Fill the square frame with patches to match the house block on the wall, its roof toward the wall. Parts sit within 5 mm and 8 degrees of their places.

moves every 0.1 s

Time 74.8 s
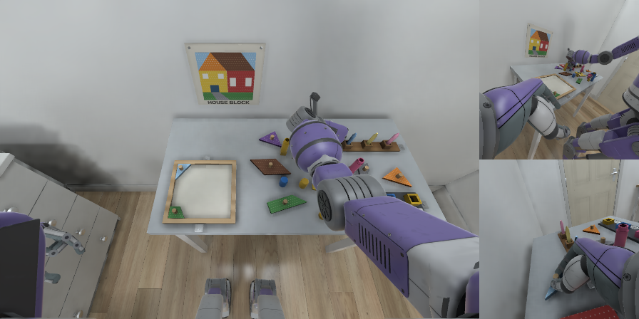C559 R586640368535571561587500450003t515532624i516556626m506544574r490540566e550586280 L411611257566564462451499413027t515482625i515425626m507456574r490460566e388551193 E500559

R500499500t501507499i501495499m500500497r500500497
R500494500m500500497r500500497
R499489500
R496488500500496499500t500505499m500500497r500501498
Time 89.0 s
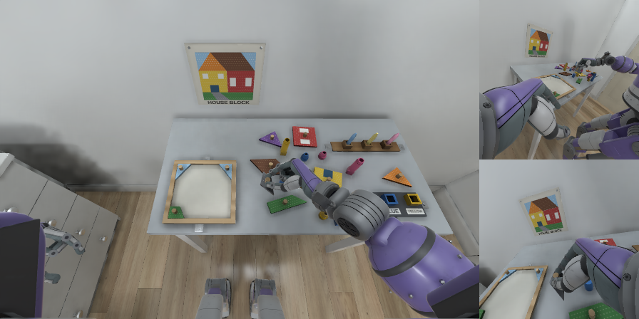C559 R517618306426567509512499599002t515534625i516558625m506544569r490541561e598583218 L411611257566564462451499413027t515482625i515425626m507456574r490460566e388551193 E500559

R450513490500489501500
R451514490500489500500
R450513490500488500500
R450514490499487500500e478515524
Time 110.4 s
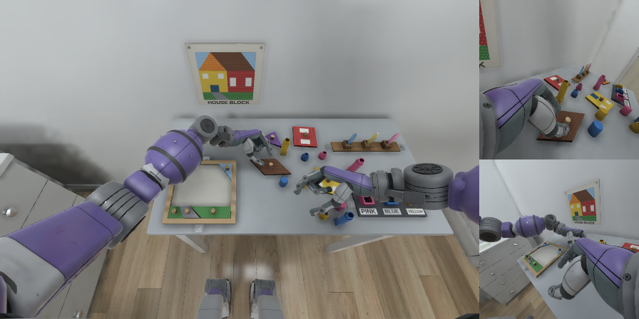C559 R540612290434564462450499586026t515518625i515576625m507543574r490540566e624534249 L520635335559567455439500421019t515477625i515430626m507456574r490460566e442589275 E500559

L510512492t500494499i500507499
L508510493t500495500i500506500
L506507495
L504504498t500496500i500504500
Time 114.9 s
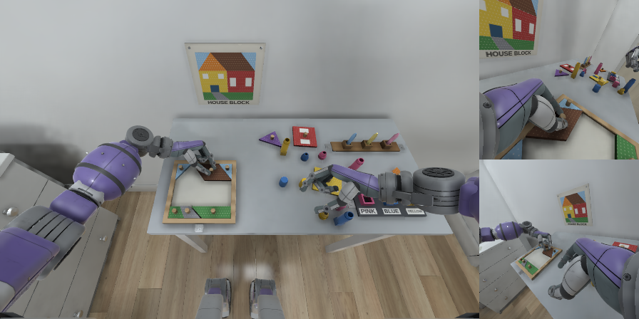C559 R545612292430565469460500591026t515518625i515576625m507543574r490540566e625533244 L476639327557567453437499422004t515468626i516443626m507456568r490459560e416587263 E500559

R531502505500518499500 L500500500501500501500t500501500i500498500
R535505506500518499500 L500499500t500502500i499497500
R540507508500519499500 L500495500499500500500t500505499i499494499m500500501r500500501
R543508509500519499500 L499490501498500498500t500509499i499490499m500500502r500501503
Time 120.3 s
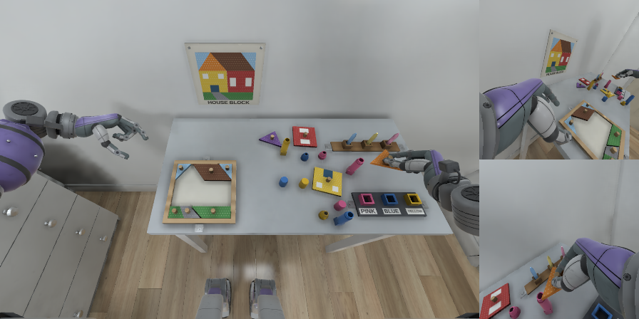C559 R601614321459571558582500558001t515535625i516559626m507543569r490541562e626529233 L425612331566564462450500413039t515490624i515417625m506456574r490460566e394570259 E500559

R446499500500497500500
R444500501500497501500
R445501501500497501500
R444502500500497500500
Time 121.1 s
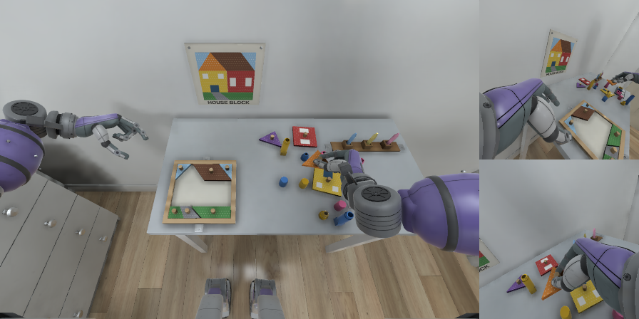C559 R553615321455571554577500564001t515535625i516559626m507543569r490541562e617546261 L425612330566564462450500413039t515490624i515417625m506456574r490460566e394570258 E500559

R446505501500498500500
R445506500500498500500e465535530
R445506500500498501500e463540520
R445507500500497500500e461541514
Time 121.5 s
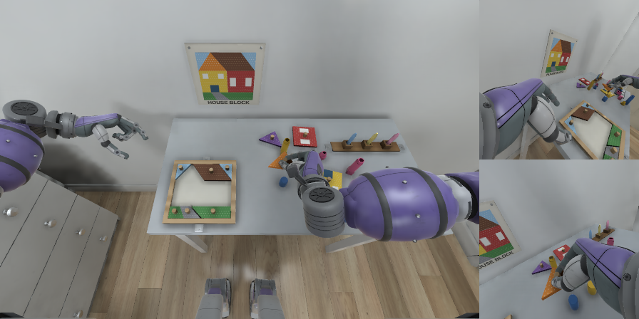C559 R529617321453571553575500566001t515535625i516559626m507543569r490541562e602562274 L425612330566564462450500413039t515490624i515417625m506456574r490460566e394570258 E500559

R445508500500497500500e458537513
R446507501e455532511
R445508501500498500500e454534503
R446508500500497500500e455536492
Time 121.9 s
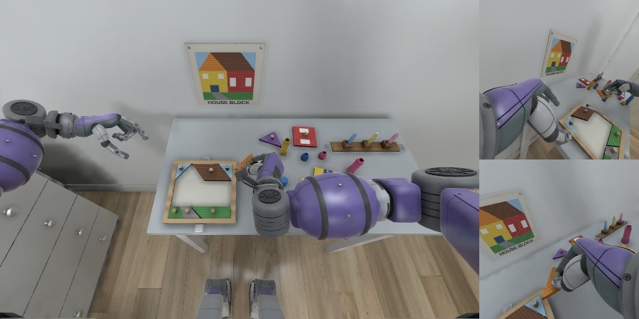C559 R505621321452571551573500569001t515535625i516559626m507543569r490541562e583577278 L425612330566564462450500413039t515490624i515417625m506456574r490460566e394570258 E500559

R447509499500497500500e455535485
R447509500501497500500e453532481
R448511500501496501500e453528478
R448513500500496501500e453522478
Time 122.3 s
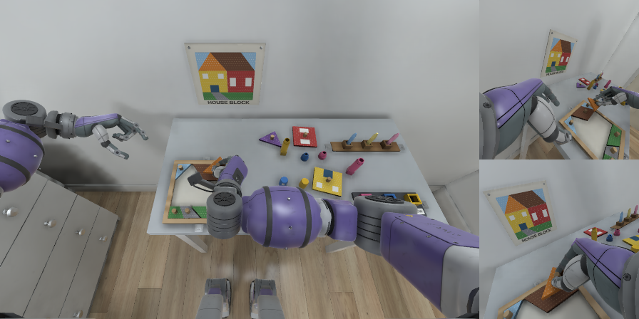C559 R481625321449571549569500572001t515535625i516559626m507543569r490541562e562591270 L425612330566564462450500413039t515490624i515417625m506456574r490460566e394570258 E500559

R451515501500495500500e456513486
R457517501501495500500e463504495
R470518500501495500500e475500500
R482519500500496500500
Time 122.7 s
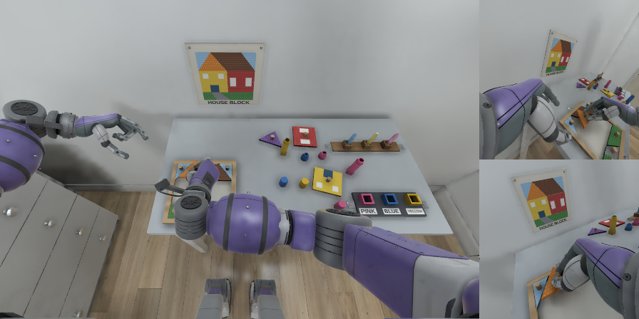C559 R464631321447571546565500576001t515535625i516559626m507543569r490541562e546595267 L425612331566564462450500413039t515490624i515417625m506456574r490460566e394570259 E500559

R493515500500497500500
hold
hold
R500500501
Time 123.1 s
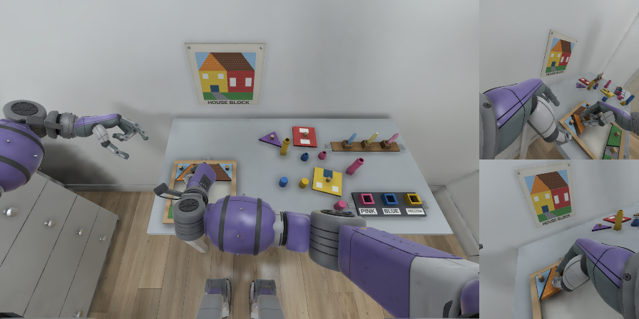C559 R461636321445571544563500578001t515535625i516559626m507543569r490541562e544595266 L425612331566564462450500413039t515490624i515417625m506456574r490460566e394570259 E500559

hold
hold
hold
R499501499499502499500
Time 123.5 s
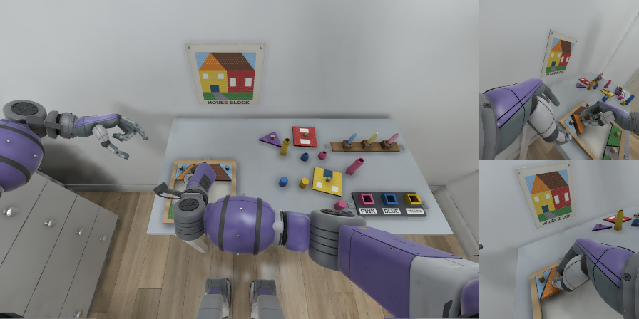C559 R461636321446571544563500578001t515535625i516559626m507543569r490541562e544595266 L425612331566564462450500413039t515490624i515417625m506456574r490460566e394570259 E500559

R497502498499503498500e491503493
R497503498
R499504500e496504492
R499504503
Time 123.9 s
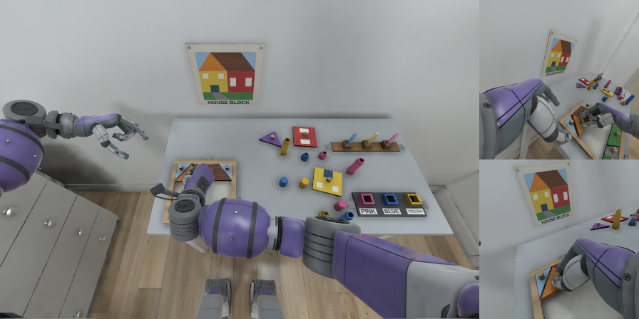C559 R460638321448573545565499576001t515535625i516559626m507543569r490541562e541596263 L425612330566564462450500413039t515490624i515417625m506456574r490460566e394570258 E500559

R496503505
R496501506
R498502503
hold
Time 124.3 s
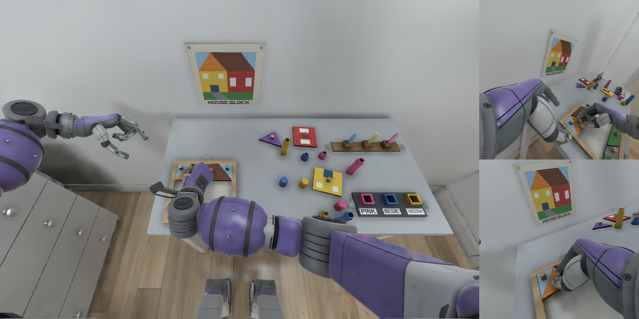C559 R459638322448572545565499576001t515535625i516559626m507543569r490541562e540596263 L425612330566564462450500413039t515490624i515417625m506456574r490460566e394570258 E500559

hold
hold
hold
hold
R499501500
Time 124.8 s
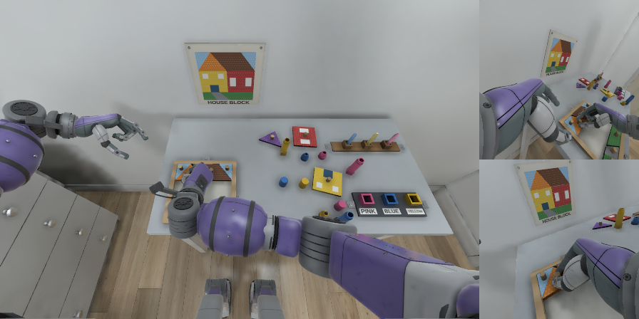C559 R459638322448572545565499576001t515535625i516559626m507543569r490541562e540596263 L425612330566564462450500413039t515490624i515417625m506456574r490460566e394570258 E500559

hold
hold
Rt501503499i501496499m500500499r500500499
R499500501499500499500t500501500i500499500
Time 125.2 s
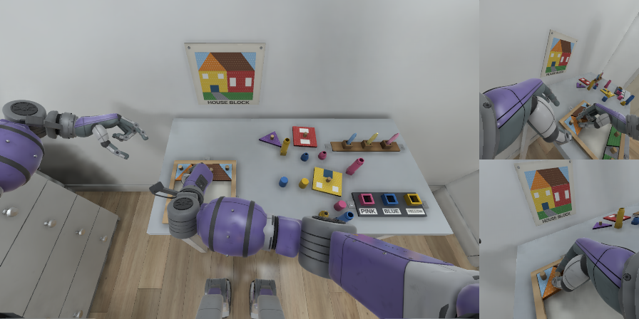C559 R459639322448572545565499576001t515536624i516559626m507544569r490541562e539596263 L425612330566564462450500413039t515490624i515417625m506456574r490460566e394570258 E500559

Rt500499500i500501500m500500501r500500501
R500499500499500499500t500498500i500501500m500500501r500500501
R500499500499500499500t500498500i500502500
R500499500499500499500t500497500i499503500
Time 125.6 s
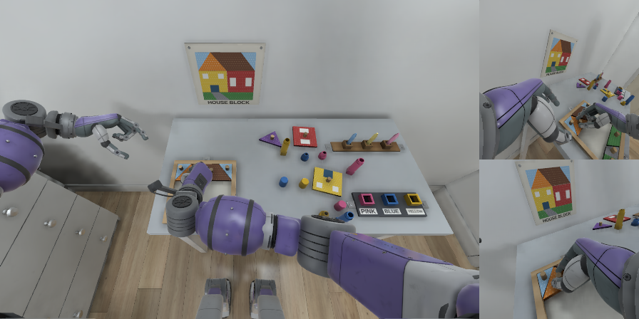C559 R459638322449574544564500576004t515534625i516561626m507544570r490541562e539596264 L425612330566564462450500413039t515490624i515417625m506456574r490460566e394570258 E500559

R500496500500500500500t500495500i499505500m500500501r500500501
R501490500502500502500t500490500i499510500m500500502r500499502
R503483500t501487500i500512500r500499503
R505477500m499500502
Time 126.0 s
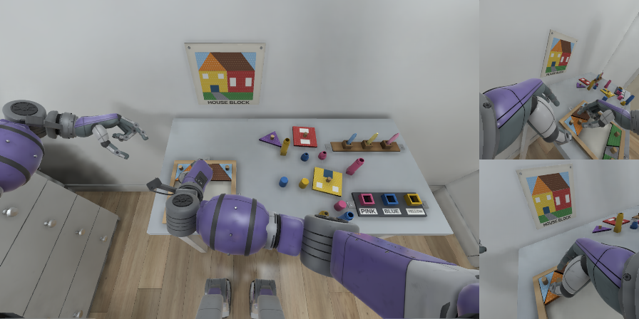C559 R459633322448573545564499576022t515522625i515573626m507544571r490540565e540596264 L425612330566564462450500413039t515490624i515417625m506456574r490460566e394570258 E500559

R509469501m499500502r500500502
R514465502t500498500m500500502e515496509
R517467502m500500502e516495510
R517471503
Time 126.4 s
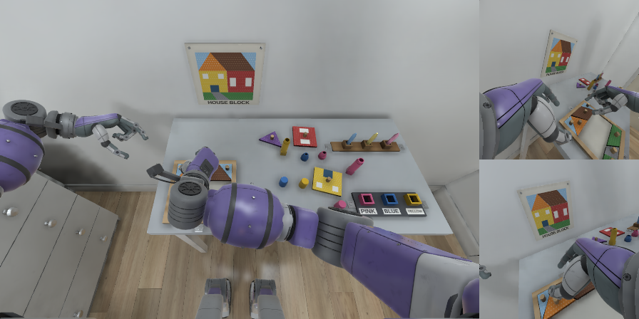C559 R466618323448573545564499576026t515518625i515575626m506543574r490540566e546594267 L425612331566564462450500413039t515490624i515417625m506456574r490460566e394570258 E500559

R515481502
R512490501
R507496501
hold
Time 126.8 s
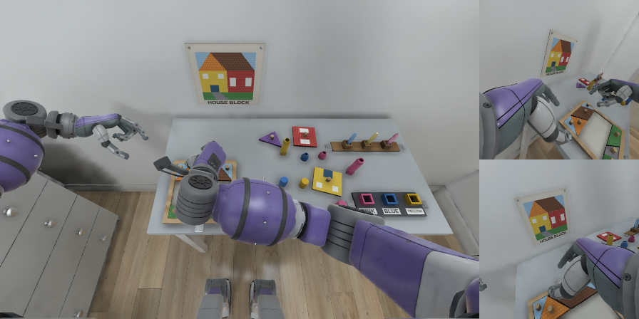C559 R470614324448573545564499576026t515518625i515575626m506543574r490540566e551594268 L425612331566564462450500413039t515490624i515417625m506456574r490460566e394570259 E500559

hold
hold
R500499501
R501497505502501502500
R504493512506503506500
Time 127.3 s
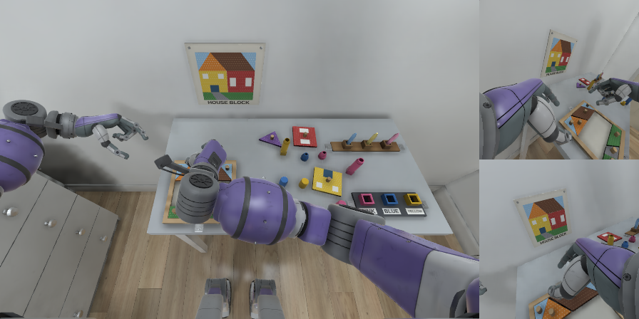C559 R470614325447572546565499576026t515518625i515575626m506543574r490540566e551594268 L425612331566564462450500413039t515490624i515417625m506456574r490460566e394570259 E500559

R508487520510505510500
R512481526513506514500e511502495
R517474532517506517500e513503493
R522469534520505518500e516502492
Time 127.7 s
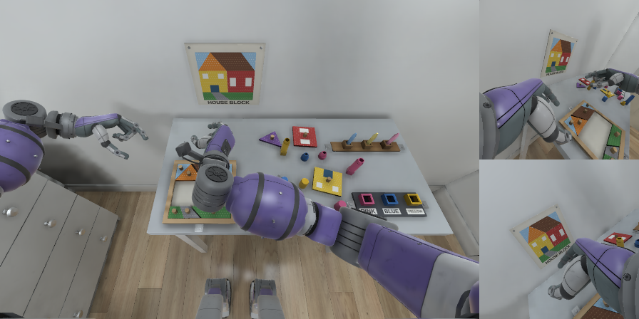C559 R476603338439545565572498569026t515518625i515575626m506543574r490540566e556594266 L425612330566564462450500413039t515490624i515417625m506456574r490460566e394570258 E500559

R527462534524504519500e519501492
R530459530526501518500e521500491
R532458525527497516500e523500489
R533459519527492513500e526499487
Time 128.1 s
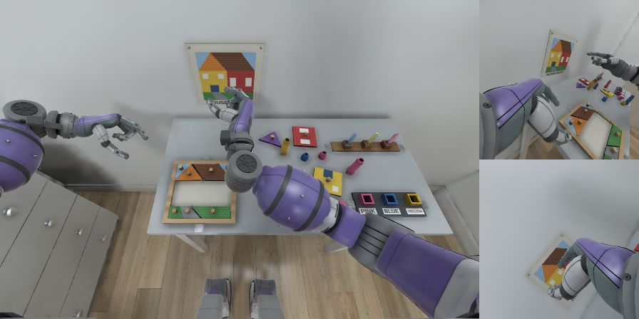C559 R489583351431502572572491569026t515518625i515575626m506543574r490540566e565595263 L425612331566564462450500413039t515490624i515417625m506456574r490460566e394570258 E500559

R532465511524488509500e527498487
R528475504520484503500e528497486
R525486500515482497500e528495486
R525501499508481491500e528493485
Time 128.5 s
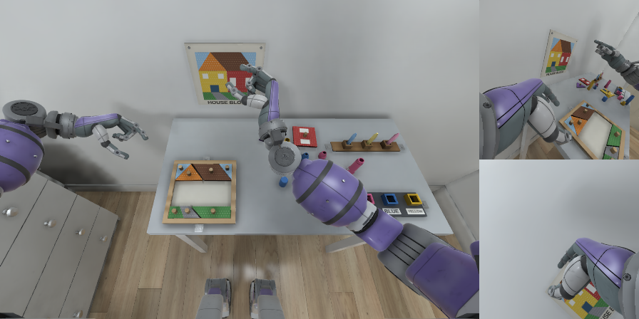C559 R499573352418484555557474578026t515518625i515575626m506543574r490540566e577593257 L425612330566564462450500413039t515490624i515417625m506456574r490460566e394570258 E500559

R527515499500482486500e528491485
R531528501492485482500e527490486
R539537504486490479500e527489487 L500500500
R548543506482497478500e525488487
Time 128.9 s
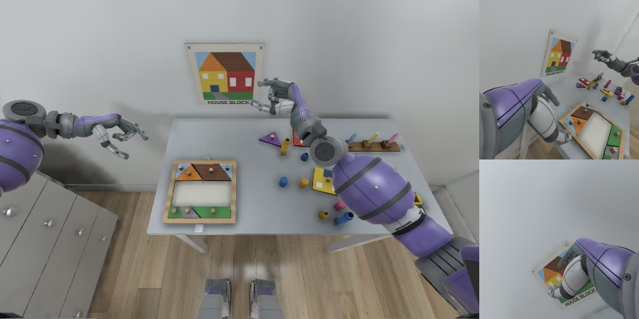C559 R515588352407516534529473592026t515518625i515575626m506543574r490540566e589589251 L425612330566564462450500413039t515490624i515417625m506456574r490460566e394570258 E500559

R557544507479503479500e522488487
R563540508479508481500e519488489
R568535507480512482500e517489490
R568527505482515484500e515490491
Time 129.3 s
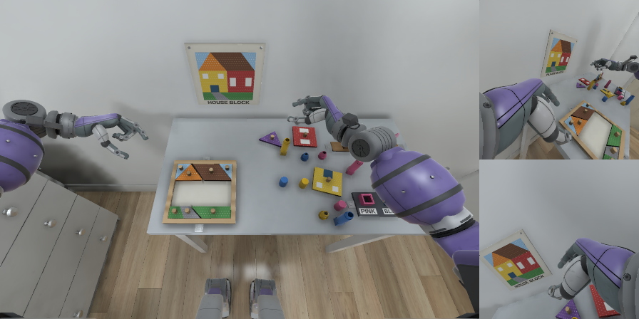C559 R544606355421551535537493593026t515518625i515575626m506543574r490540566e598583246 L425612330566564462450500413039t515490624i515417625m506456574r490460566e394570258 E500559

R564520503485517486500e512491493
R556513502489516489500e509492494
R545508501492513491500e507494496
R531505500494510494500e504496498
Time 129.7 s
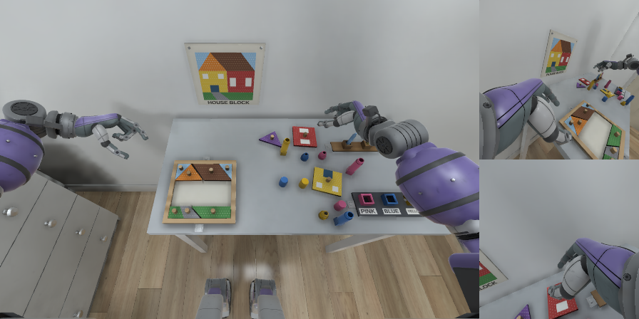C559 R567612356439568541556500583026t515518625i515575626m506543574r490540566e603579243 L425612330566564462450500413039t515490624i515417625m506456574r490460566e394570258 E500559

R517502500497506497500e502499499
R507499500
hold
hold
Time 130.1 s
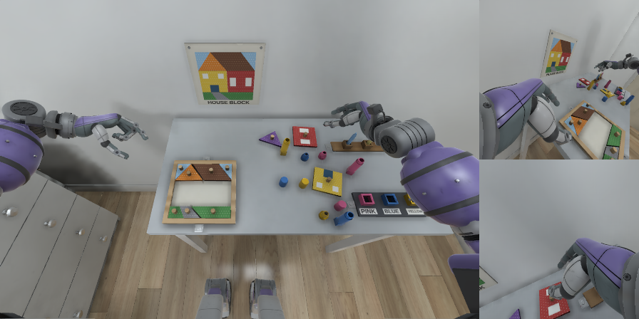C559 R571612356442569542559500581026t515518625i515575626m506543574r490540566e604578243 L425612330566564462450500413039t515490624i515417625m506456574r490460566e394570258 E500559

hold
R498503501
R496507503
R495518503500500499500
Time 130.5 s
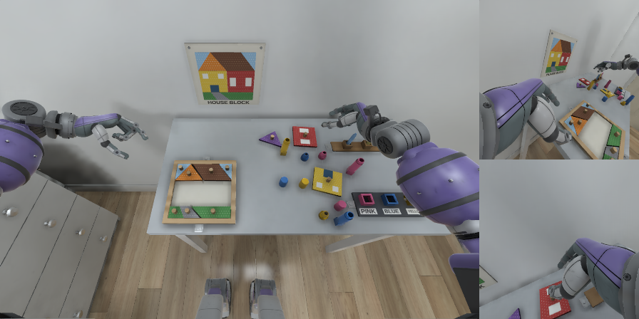C559 R569614357442569542559500581026t515518625i515575626m506543574r490540566e603579243 L425612330566564462450500413039t515490624i515417625m506456574r490460566e394570258 E500559

R496528503
R496536503
R496538504
R495533503
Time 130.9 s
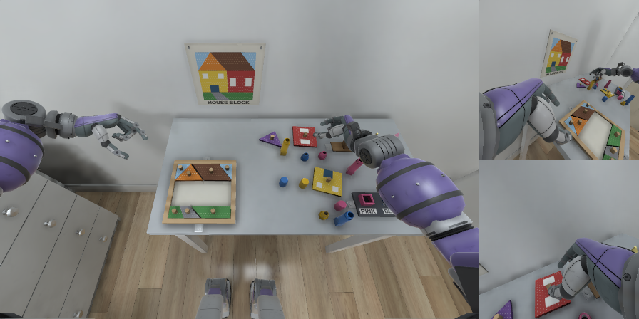C559 R568629358442570542559500581026t515518625i515575626m506543574r490540566e597585245 L425612330566564462450500413039t515490624i515417625m506456574r490460566e394570258 E500559

R495523503
R497511502500500500500
hold
hold
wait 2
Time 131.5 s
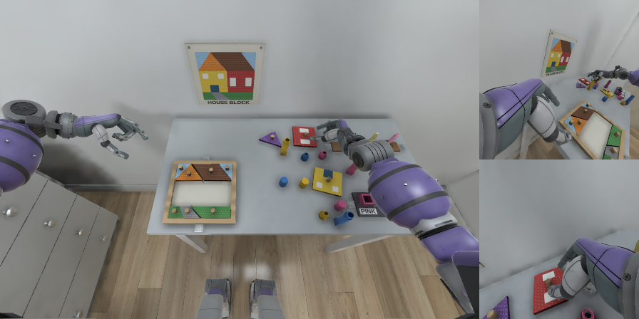C559 R567633359442570542559500581026t515518625i515575626m506543574r490540566e594587246 L425612330566564462450500413039t515490624i515417625m506456574r490460566e394570258 E500559

R497504503t500506500i500493500
R493509505
R490512507t500505500i500493500
R490511507t500505500i500492500
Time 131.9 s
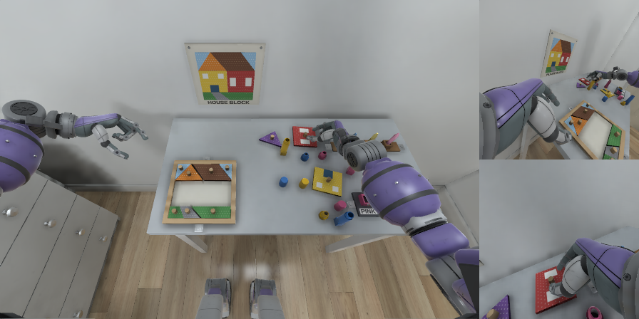C559 R565636360442570542559500581018t515523625i515569626m506543574r490540566e591588248 L425612330566564462450500413039t515490624i515417625m506456574r490460566e394570258 E500559

R492509506t500504500i500493500
R494507504t500505500i501492500
R497504503t500505500i501492500
R498502502t500505500i501492500
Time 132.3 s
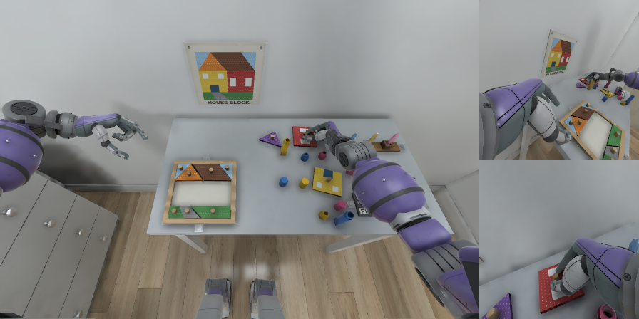C559 R561640363442570542559500581007t515529625i516559626m506544574r490540566e587590251 L425612330566564462450500413039t515490624i515417625m506456574r490460566e394570258 E500559

Rt500505500i501492499
Ri500495499
Rt500505498i501493497m500500499r500500499
Rm500500497r500500497
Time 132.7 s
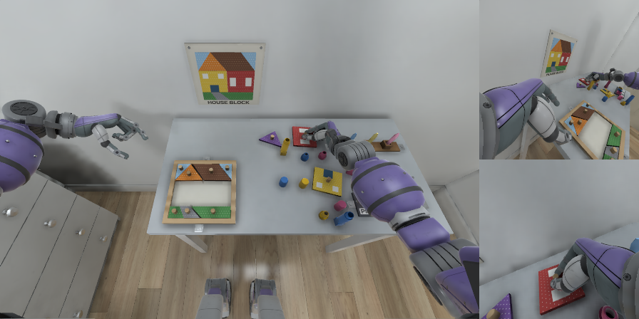C559 R561640363442570542559500581003t515531625i516555626m506544574r490540566e587590251 L425612330566564462450500413039t515490624i515417625m506456574r490460566e394570258 E500559

Ri501494498
Rm500500497r500500497
R500499500m500500497
R500494500
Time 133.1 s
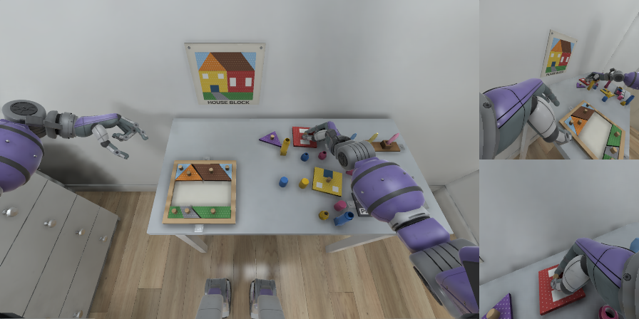C559 R561640363442570542559500581003t515531624i516555626m506544570r490541562e587590251 L425612330566564462450500413039t515490624i515417625m506456574r490460566e394570258 E500559

R500487500
R498477500500499500500m500500499r500501499
R496469501500497500500
R491462501500492500500
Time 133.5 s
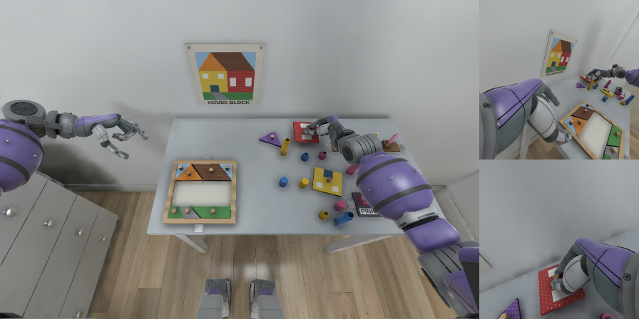C559 R560631363441570541557500582003t515531624i516555626m506544569r490541561e590588250 L425612330566564462450500413039t515490624i515417625m506456574r490460566e394570258 E500559

R485462499500486500500e529474511
R481465498501483500500e529470514
R478471496501481499500
R473478493501481499500
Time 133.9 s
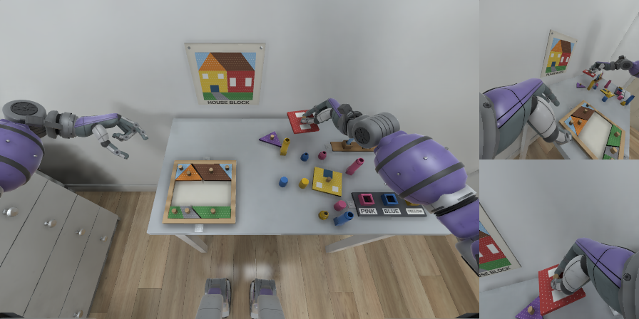C559 R552616362434570527537498593003t515531624i516555626m506544568r490542561e601577256 L425612331566564462450500413039t515490624i515417625m506456574r490460566e394570258 E500559

R470482491501481500500
R466488488501481500500
R464492486501480500500
R462498483500481500500
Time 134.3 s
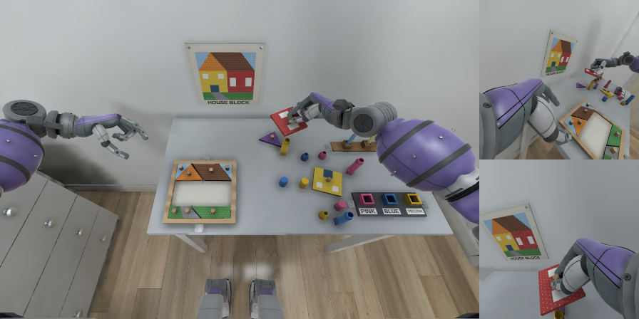C559 R537610356429570508509497600003t515531624i516555626m506544568r490542561e603572261 L425612331566564462450500413039t515490624i515417625m506456574r490460566e394570259 E500559

R460502480501481500500
R459507476501481500500
R460509474501481500500
R458512472501481501500
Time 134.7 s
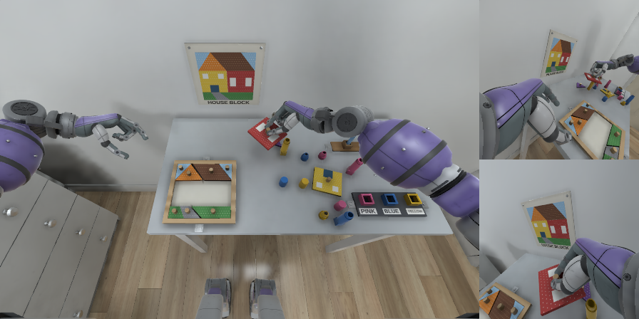C559 R522612347430571491483496599003t515531624i516555626m506544568r490542561e599574265 L425612331566564462450500413039t515490624i515417625m506456574r490460566e394570258 E500559

R459515471501481501500
R461517469501481500500
R462517467501481500500
R463518467501481500500
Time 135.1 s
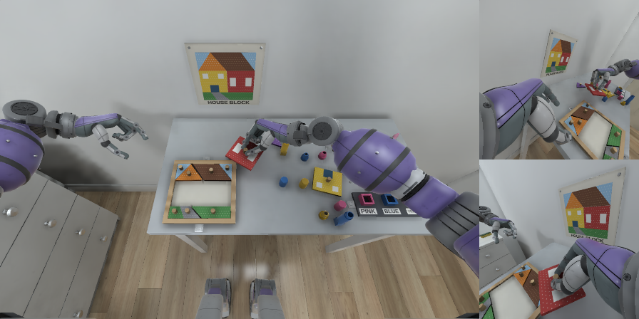C559 R503620331435570471453494588003t515531624i516555626m506544568r490542561e592579267 L425612331566564462450500413039t515490624i515417625m506456574r490460566e394570258 E500559

R465518468501481501500
R469517470501482501500
R472516471501481500500
R476515474501481500500
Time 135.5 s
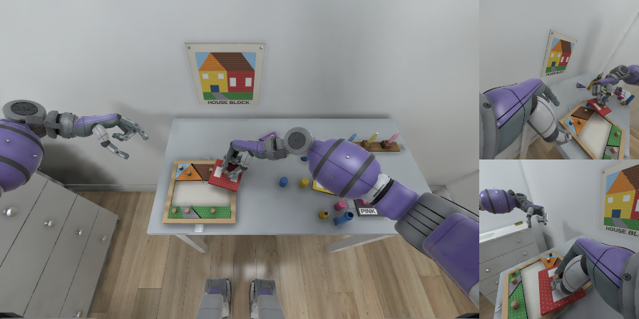C559 R489628317446571455430492571003t515531624i516555626m506544568r490542561e582584269 L425612331566564462450500413039t515490624i515417625m506456574r490460566e394570258 E500559

R480514479501482501500
R484514483501484501500
R490512489500488500500
R495507494
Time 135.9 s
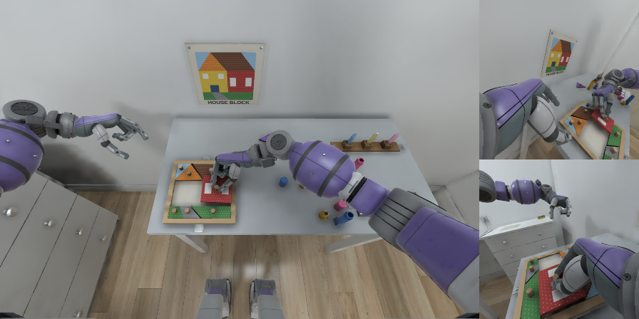C559 R482633309457571444416490553003t515531624i516555626m506544568r490542561e573587272 L425612331566564462450500413039t515490624i515417625m506456574r490460566e394570258 E500559

hold
hold
hold
hold
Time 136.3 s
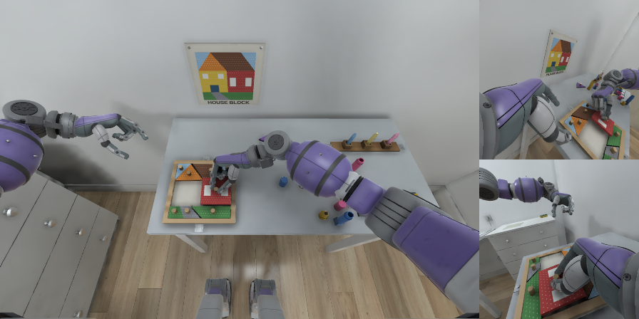C559 R482634308458571443415491552003t515531624i516555626m506544568r490542561e572587272 L425612331566564462450500413039t515490624i515417625m506456574r490460566e394570258 E500559

R499502501501501500500
R499504501
R499506500501501500500
R499506500
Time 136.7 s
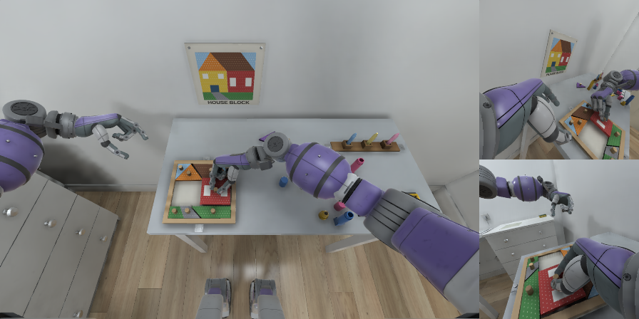C559 R481636308457571445416490553003t515531624i516555626m506544568r490542561e572587272 L425612331566564462450500413039t515490624i515417625m506456574r490460566e394570258 E500559

R501504499
R501502499499500499500
R500504500496500496500
R499506501494500494500
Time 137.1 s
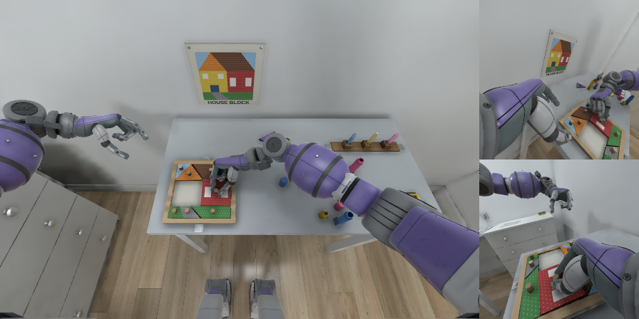C559 R482638308460571442415495553003t515531624i516555626m506544568r490542561e571587272 L425612331566564462450500413039t515490624i515417625m506456574r490460566e394570259 E500559

R499505501495500495500
R501503500
R501502499499500499500
Rt502505499
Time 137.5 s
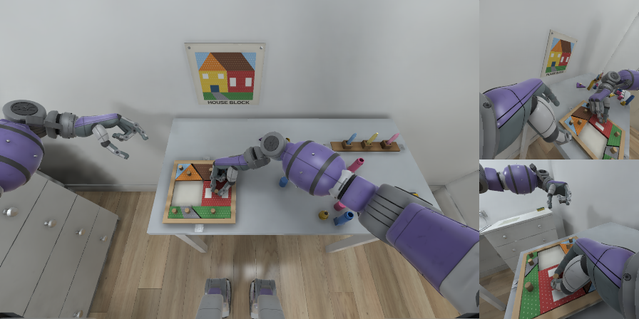C559 R482639308462570439415500553003t515531624i516555626m506544568r490542561e570587274 L425612331566564462450500413039t515490624i515417625m506456574r490460566e394570259 E500559

hold
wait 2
R501500500501500500500t500504499i500496499
Rt500501500i500499500
R500500499501500499500t500499500i500501500
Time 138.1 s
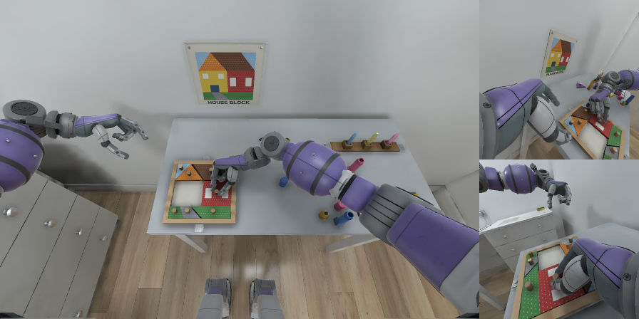C559 R482639308462571440415500553004t516531624i516556627m506544568r490542561e570587274 L425612331566564462450500413039t515490624i515417625m506456574r490460566e394570259 E500559

R500500499501500499500t500498500
R500499500501500499500t500498500i500501499
R500498500t500497500i500502500
R500494501500500501500t500494500i499507499m500500501r500500501
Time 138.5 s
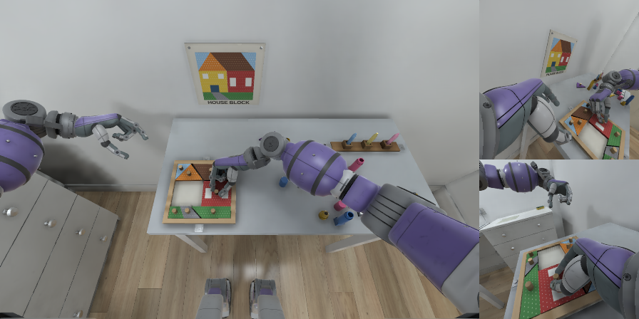C559 R482638308463572441415500553008t516528624i516558626m506544569r490542561e571587274 L425612331566564462450500413039t515490624i515417625m506456574r490460566e394570258 E500559

R500490501498501502500t500490500i499515499m500500502r500499503
R503488500498504501500t499487500i499517499m500499503r500499504e512496499
R508490499500509500500t500492500i500511500m500499503
R511493500501514499500t500497500m500500502r500500502
